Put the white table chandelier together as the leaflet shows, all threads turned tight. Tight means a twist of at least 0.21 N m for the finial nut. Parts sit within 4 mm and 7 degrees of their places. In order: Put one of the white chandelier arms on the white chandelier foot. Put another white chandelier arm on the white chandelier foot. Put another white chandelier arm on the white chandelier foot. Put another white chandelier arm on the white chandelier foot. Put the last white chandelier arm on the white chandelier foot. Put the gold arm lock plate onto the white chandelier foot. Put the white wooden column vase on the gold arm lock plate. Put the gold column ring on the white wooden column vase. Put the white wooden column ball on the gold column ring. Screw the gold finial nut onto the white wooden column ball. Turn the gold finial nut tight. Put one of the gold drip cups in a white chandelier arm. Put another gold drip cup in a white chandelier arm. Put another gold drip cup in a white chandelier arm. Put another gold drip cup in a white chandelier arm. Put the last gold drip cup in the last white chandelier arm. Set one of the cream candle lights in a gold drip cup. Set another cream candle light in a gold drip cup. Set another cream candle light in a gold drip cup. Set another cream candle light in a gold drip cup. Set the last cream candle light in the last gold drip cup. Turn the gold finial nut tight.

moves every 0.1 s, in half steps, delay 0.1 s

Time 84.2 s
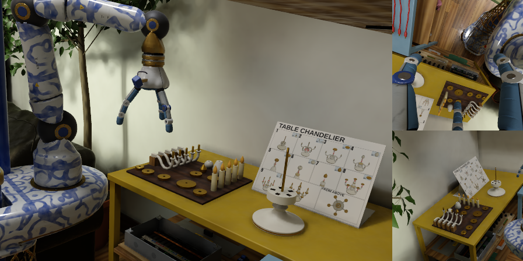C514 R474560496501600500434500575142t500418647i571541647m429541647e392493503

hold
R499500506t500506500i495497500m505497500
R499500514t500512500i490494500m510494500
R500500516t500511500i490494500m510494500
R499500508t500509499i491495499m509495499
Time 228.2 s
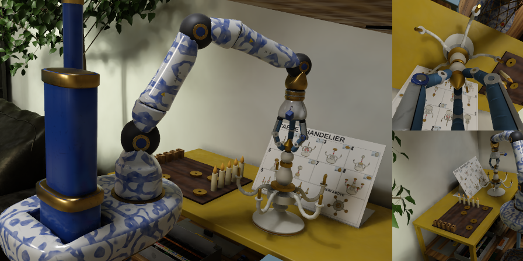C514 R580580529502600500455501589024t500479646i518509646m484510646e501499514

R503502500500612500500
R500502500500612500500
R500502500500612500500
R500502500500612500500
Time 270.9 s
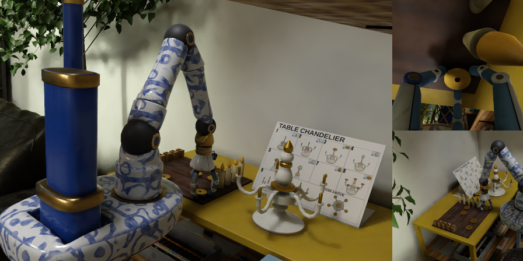C514 R515642571500600500548500412049t500468647i528516647m472517647e487505548

Rt500501500i499499500m501499500
Rt500505498i494497498m506496498
Rt500509497i489494496m512493496
Rt500512496i485492494m515491494
R500496500i486492495
R500480500500502500500
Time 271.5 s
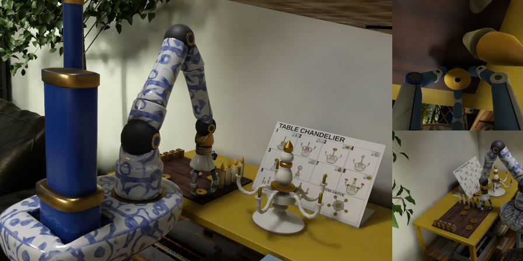C514 R515641571500600500548500412046t500469647i527516646m473516647e487505548

R500458500i487492495
R502428499500506500500
R502404499500510500500
R513394500500512500500
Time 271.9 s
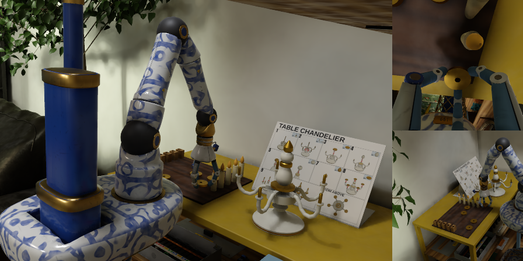C514 R515627571500600501544501410046t500469647i527515646m473516646e479498538

R530396499500514500500
R556408498499516498500
R577424499497518500500
R597446501498516501500
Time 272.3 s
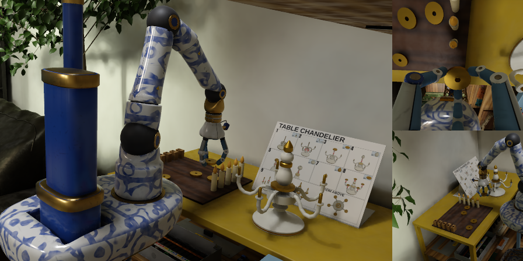C514 R529605571500600501532500405046t500469647i527515646m473516646e477494528

R608464499500516500500
R611476494500516500500
R609478488500516500500
R608478481499516498500
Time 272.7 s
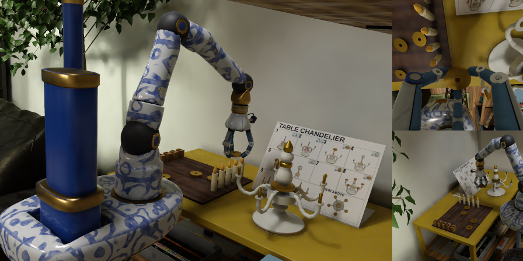C514 R550600570500600501522501403046t500469647i527515646m473516646e486499536

R606478475500516497500
R604478466502516499500
R601478459502516499500
R597478449499516498500i486493495m513490495
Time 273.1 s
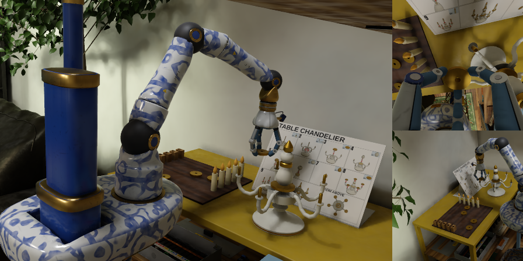C514 R572595564500600501510501401046t500469647i527515646m473516646e499505540

R592478442499516498500
R590478436502516499500
R586478432502516499500
R583480427499516498500
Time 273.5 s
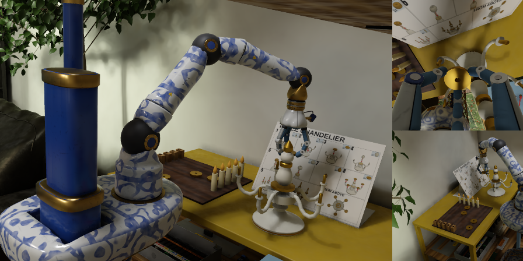C514 R595590548500600501497501400046t500469647i526516646m472516646e513513539

R577486427499514498500
R567506437502514499500
R552528450502514499500
R531542472499510498500
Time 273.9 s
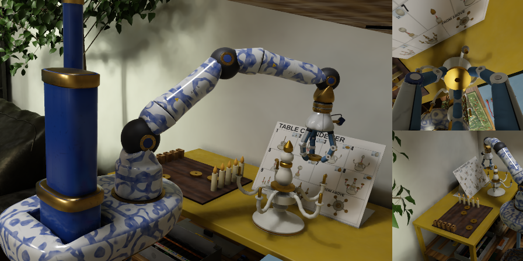C514 R608593536500600501486501401046t500469647i526516646m472516646e526522533

R514542489
R503526497500502497500
hold
R497500500500500500500i488492495m514492494
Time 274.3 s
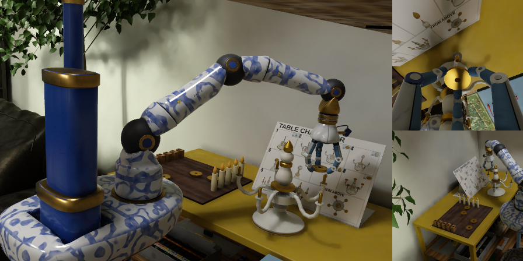C514 R609598535501600501485501401046t500469647i526516646m472516646e527524533

hold
R500498500
R501498502
R511500504
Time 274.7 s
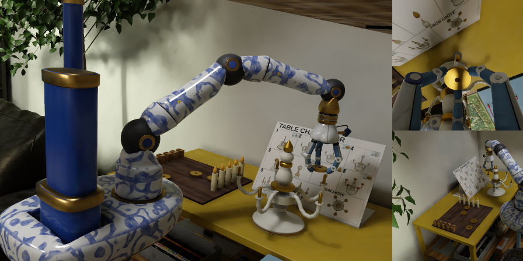C514 R609598535500600500485501401046t500469647i527515646m473516646e528524534

R522504508
R530506512
R533510512501500502500
R524514507
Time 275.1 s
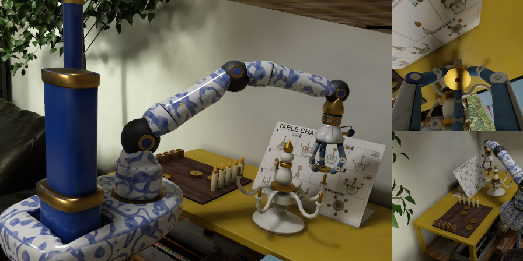C514 R614599537500600501485501401046t500469647i527515646m473516646e533532532

R511518504i487493495m513491495
R501516502
R500512500
hold
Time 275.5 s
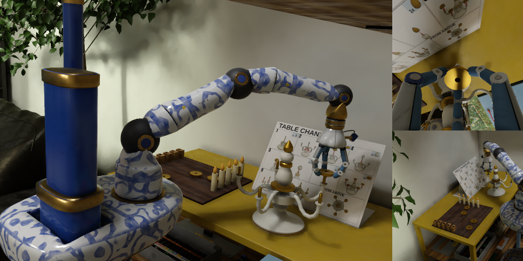C514 R616603538499600501485501401046t500469647i527515646m473516646e535534532

hold
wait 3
R498500501
hold
R500500500
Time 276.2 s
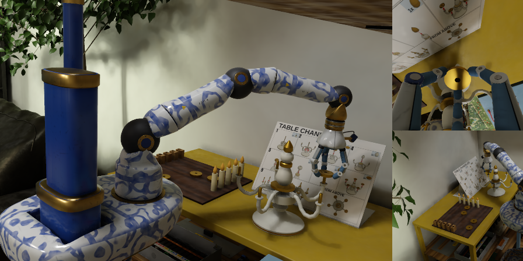C514 R616603538500600501485501401046t500469647i527515646m473516646e535534533

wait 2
R500510500
R500522500
R500528500
R500526500t500509497i490495497m510493497
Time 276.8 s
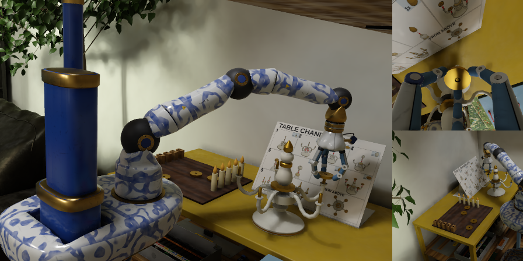C514 R616607538499600501485501401046t500469647i527515646m473516646e535535533

R500516500t500503499i497498499m503498499
Rt500499500i501500500m499500500
Rt500499500i501500500m499500500
Rt500498500i502501500m499501500
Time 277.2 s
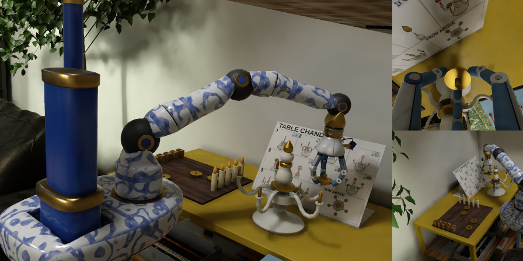C514 R616609538500600501485501401050t500467647i528516646m471517647e535535533

Rt500498500i502501500m499501500
Rt500494500i505503500m495503500
Rt500494500i505503500
hold
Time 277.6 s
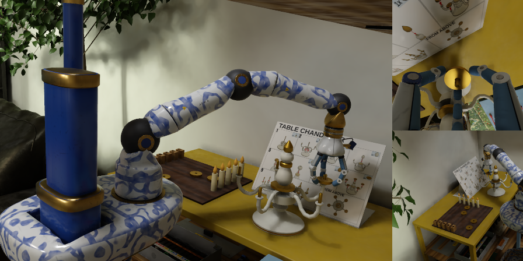C514 R616609538500600501485501401060t500462647i532519647m467519647e535535533

Ri502501500
R500496500
R500480500
R500458500
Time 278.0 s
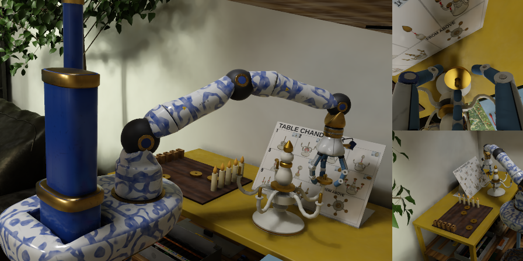C514 R616607538499600501485501401063t500460647i534519647m466520647e535535533

R497428500500494500500
R491406502500486500500t500498500i503502500m498501500
R476404512498478501500
R460418527498472501500i502501500
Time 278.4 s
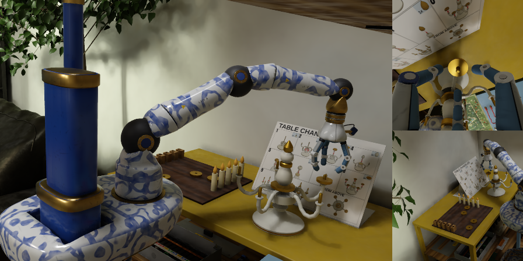C514 R614592538500600501492501400065t500459647i535520647m465521647e532530531

R441452548500466500500
R426486561500464500500
R420510566500466500500
R419522569498468501500
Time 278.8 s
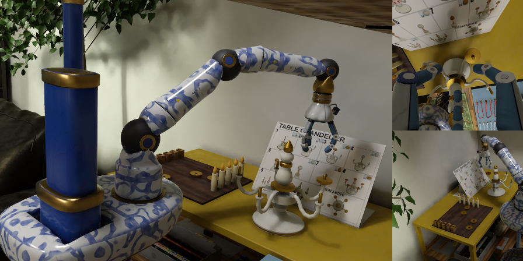C514 R599584551500600500520500402067t500458647i536521646m464521647e518516537

R416526568498468501500
R415528567501468502500
R411528562501468502500
R412528559500466500500
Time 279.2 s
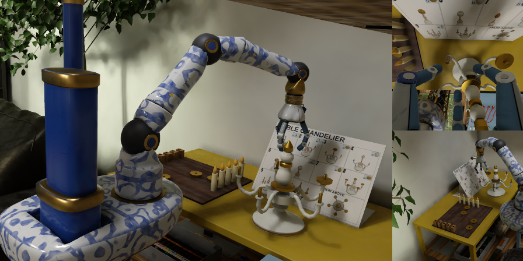C514 R580591565500600500543500410067t500458647i536521646m464521647e504508540

R412528559500466500500
R409528556501468502500
R408530552501468502500
R407528550500468500500
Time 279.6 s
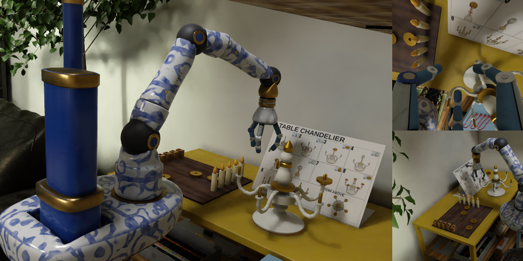C514 R560597577500600501565500424067t500458647i536521646m464521647e494503540

R406528549498466501500
R404528547498466501500
R403528543501468502500
R402530541501468502500
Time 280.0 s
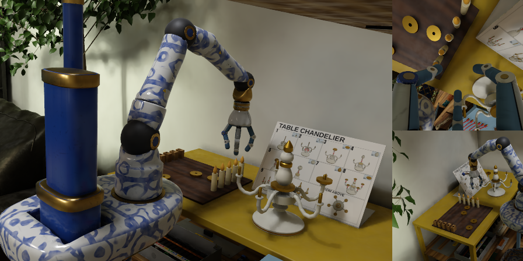C514 R542603586500600500580500440067t500458647i536521646m464521647e486500540

R402528539500468500500
R400528536500468500500
R397528532501466502500
R399528531501466502500
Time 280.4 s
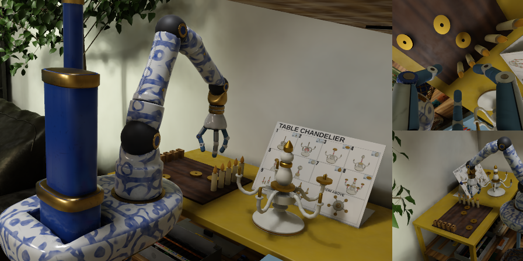C514 R517610595500600500593500464067t500458647i536521646m464521647e479499540

R399528528501468502500
R398528524501468502500
R397528522500468500500
R398532521500468500500
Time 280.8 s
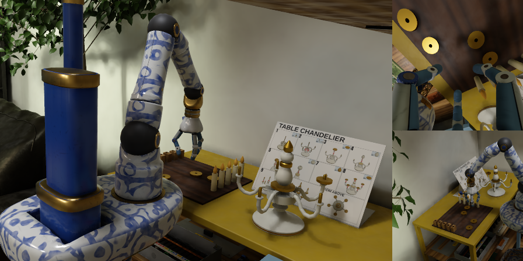C514 R497615600500600500599500485067t500458647i536521646m464521647e473499542

R411548518501470502500e473514533
R432564515501472502500
R459562510501480502500
R484548503501488502500
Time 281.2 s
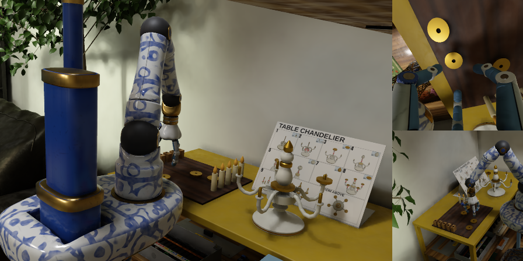C514 R479628603500600500600500508067t500458647i536521646m464521647e468503551

R497524500
hold
hold
R502500499
